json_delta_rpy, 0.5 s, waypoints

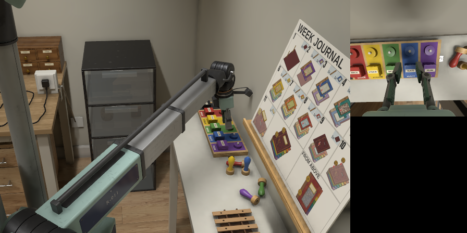R 447 782 938, 17 5 -98, 27 -96 0, 35. Base. Camera 402 -551 1788, -10 84 -53, 99 14 3

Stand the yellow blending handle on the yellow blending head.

{"arm": {"position": {"x": 22.8, "y": -196.5, "z": 13.0}, "rotation": {"roll": -0.2, "pitch": 0.1, "yaw": 0.0}}, "base": {"forward": -0.2, "left": -0.1, "turn_left": 0.0}}
